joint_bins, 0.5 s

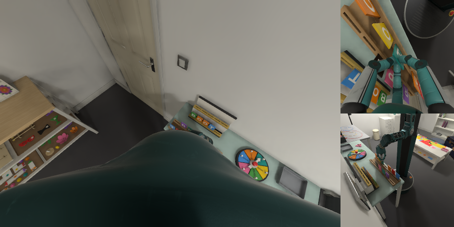R joints 31 -11 104 -37 -73 -111, 288 -196 885, 5 -3 -100, 6 100 -3, 5, tips 0 -9 154, 11 7 154, -9 5 153. Torso joints 842. Base. Camera 94 6 1717, 46 4 -89, 9 -100 0

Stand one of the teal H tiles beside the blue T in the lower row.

130 136 165 134 93 99 69 128 153 111 97 111 100 155 113 102 128 128 128 128
